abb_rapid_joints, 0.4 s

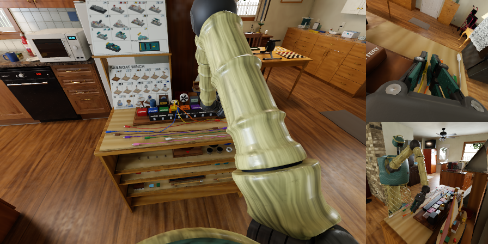R joints 127 12 -23 103 -79 -51 -31, 616 -707 62, -24 -85 -47, -97 25 3, 11. Torso joints 620. Base. Head -29 39. Camera 125 -42 619, 67 -38 -64, -49 -87 0
MoveAbsJ [126.9,11.5,-23.4,103.1,-78.9,-50.9,-31.1], vmax, fine, tool0;
g_MoveTo 10.9;
Set_torso [620.5];
Set_base [0.0,0.0,0.0];
Set_head [-29.5,39.5];

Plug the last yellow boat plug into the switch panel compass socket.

MoveAbsJ [137.2,18.8,-17.8,103.0,-73.4,-49.0,-50.4], vmax, fine, tool0;
g_MoveTo 0.0;
Set_base [0.1,0.0,0.0];
